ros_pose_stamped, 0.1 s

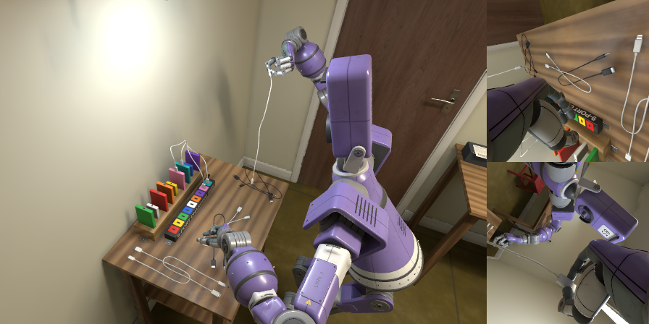R 450 -220 587, 60 77 -24, -79 62 1, 4, tips 17 33 106, 18 60 108, 7 45 63, -10 44 56. L 462 242 165, 88 6 -48, 21 85 49, 19, tips 15 -30 124, 24 -64 125, 6 -64 125, -10 -40 66. Base. Camera 176 766 1049, 24 -71 -66, -92 -38 8
right_pose: {position: {x: 0.4496, y: -0.2196, z: 0.5868}, orientation: {x: -0.343, y: 0.708, z: 0.273, w: 0.554}}
right_gripper: {position: 0.0044}
right_thumb: {thumb_x: 0.0174, thumb_y: 0.0329, thumb_z: 0.1062}
right_index: {index_x: 0.0183, index_y: 0.0597, index_z: 0.1078}
right_middle: {middle_x: 0.0066, middle_y: 0.0450, middle_z: 0.0627}
right_ring: {ring_x: -0.0100, ring_y: 0.0435, ring_z: 0.0558}
left_pose: {position: {x: 0.4623, y: 0.2419, z: 0.1651}, orientation: {x: 0.222, y: 0.831, z: 0.163, w: 0.483}}
left_gripper: {position: 0.0194}
left_thumb: {thumb_x: 0.0151, thumb_y: -0.0297, thumb_z: 0.1242}
left_index: {index_x: 0.0240, index_y: -0.0640, index_z: 0.1252}
left_middle: {middle_x: 0.0061, middle_y: -0.0642, middle_z: 0.1250}
left_ring: {ring_x: -0.0100, ring_y: -0.0403, ring_z: 0.0661}
base: {forward: 0.0000, left: 0.0000, turn_left: 0.000}

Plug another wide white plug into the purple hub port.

right_pose: {position: {x: 0.4493, y: -0.2184, z: 0.5871}, orientation: {x: -0.343, y: 0.708, z: 0.272, w: 0.554}}
right_gripper: {position: 0.0000}
right_thumb: {thumb_x: 0.0187, thumb_y: 0.0468, thumb_z: 0.0983}
right_index: {index_x: 0.0217, index_y: 0.0452, index_z: 0.0992}
right_middle: {middle_x: 0.0067, middle_y: 0.0450, middle_z: 0.0626}
right_ring: {ring_x: -0.0100, ring_y: 0.0436, ring_z: 0.0558}
left_pose: {position: {x: 0.4618, y: 0.2428, z: 0.1652}, orientation: {x: 0.222, y: 0.831, z: 0.162, w: 0.484}}
left_gripper: {position: 0.0192}
left_thumb: {thumb_x: 0.0153, thumb_y: -0.0296, thumb_z: 0.1242}
left_middle: {middle_x: 0.0061, middle_y: -0.0643, middle_z: 0.1250}
left_ring: {ring_x: -0.0100, ring_y: -0.0399, ring_z: 0.0660}
base: {forward: 0.0000, left: 0.0009, turn_left: 0.000}
